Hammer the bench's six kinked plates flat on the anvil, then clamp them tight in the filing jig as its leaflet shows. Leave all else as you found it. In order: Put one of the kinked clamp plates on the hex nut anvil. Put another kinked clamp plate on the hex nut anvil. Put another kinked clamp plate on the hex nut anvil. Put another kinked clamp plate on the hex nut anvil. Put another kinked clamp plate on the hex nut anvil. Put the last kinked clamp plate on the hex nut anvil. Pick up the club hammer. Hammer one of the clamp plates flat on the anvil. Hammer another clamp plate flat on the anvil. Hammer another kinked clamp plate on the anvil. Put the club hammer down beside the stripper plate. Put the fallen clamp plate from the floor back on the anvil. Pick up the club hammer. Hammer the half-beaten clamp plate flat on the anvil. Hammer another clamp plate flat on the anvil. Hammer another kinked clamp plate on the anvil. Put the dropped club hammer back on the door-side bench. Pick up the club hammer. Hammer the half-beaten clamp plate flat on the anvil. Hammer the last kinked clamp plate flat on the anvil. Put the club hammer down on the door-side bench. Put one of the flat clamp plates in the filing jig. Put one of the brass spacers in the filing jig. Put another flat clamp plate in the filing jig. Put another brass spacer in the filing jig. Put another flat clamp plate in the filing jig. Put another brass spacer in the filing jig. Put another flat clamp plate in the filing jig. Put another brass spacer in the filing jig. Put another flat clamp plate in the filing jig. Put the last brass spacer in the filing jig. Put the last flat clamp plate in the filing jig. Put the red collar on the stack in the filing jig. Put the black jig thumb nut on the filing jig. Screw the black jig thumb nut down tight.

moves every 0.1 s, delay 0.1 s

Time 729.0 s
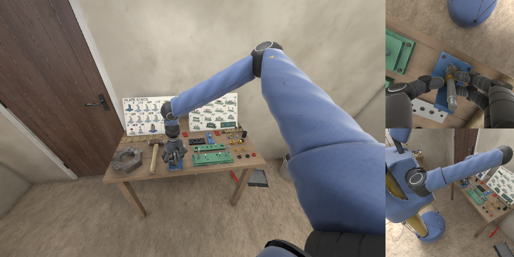C538 R473664380499600499413498450032t500470659i515526660m485524659e567522383 E486538

Rt500499500
Rt500503500
hold
hold
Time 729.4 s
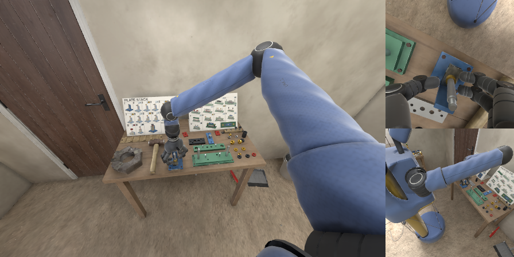C538 R473664380499600499413498450034t500471658i515528660m485527660e567522383 E486538

hold
R499496499
R499483499
R500467498e506479494
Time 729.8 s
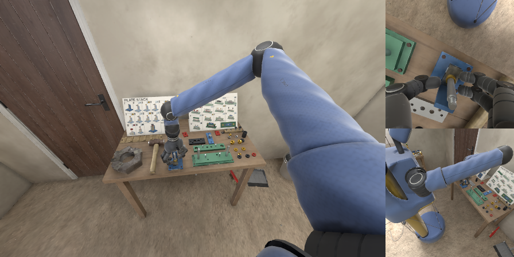C538 R473662380499600499414498450034t500471658i515528660m485527660e567521382 E486538

R500452498e510470491
R498445498e509466489
R490450497500496500500e499470490
R478462496500490499500e484476493
